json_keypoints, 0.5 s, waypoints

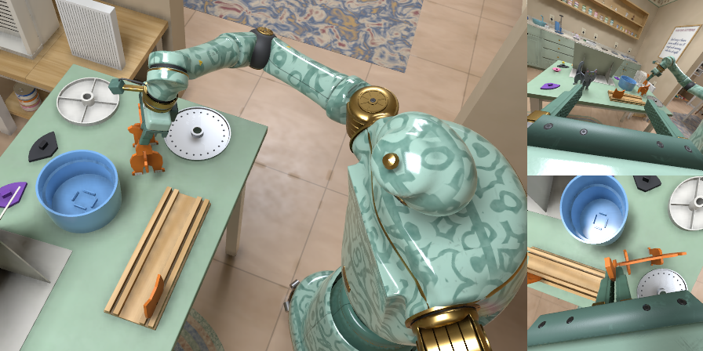R 584 -321 190, 32 1 -95, 6 -100 1, 5. L 335 367 287, 74 -67 -7, -66 -74 13, 110. Base. Camera 515 379 1112, -16 -52 -84, -98 17 9
{"right": {"points": [545.5, -322.9, 303.7, 582.9, -308.8, 189.9, 584.5, -334.0, 190.1]}, "left": {"points": [245.8, 447.8, 295.8, 291.9, 319.3, 296.1, 377.4, 415.7, 278.7]}, "base": [0.0, 0.0, 0.000]}

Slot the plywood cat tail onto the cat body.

{"right": {"points": [545.9, -324.7, 289.8, 583.6, -313.3, 176.0, 584.8, -333.6, 176.1]}, "left": {"points": [245.7, 447.9, 295.9, 291.7, 319.5, 296.2, 377.2, 415.8, 278.8]}, "base": [0.3, 0.2, 0.001]}
